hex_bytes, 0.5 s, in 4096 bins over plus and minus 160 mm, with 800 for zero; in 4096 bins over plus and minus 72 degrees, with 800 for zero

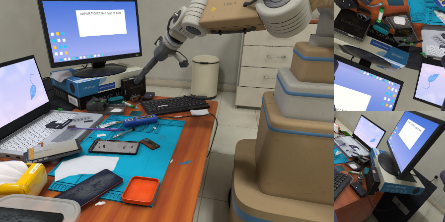R 173 80 1307, -90 7 -42, -42 -39 82, 126, tips 0 -74 146, 0 74 147. L -62 202 869, -50 66 56, -45 35 -82, 126, tips 0 75 146, 0 -74 147. Camera 421, 0 39 92, 100 0 0

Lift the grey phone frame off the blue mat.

8008017F98008008000008008008008008008008A997C7D07E38E9F59000800800800800800800
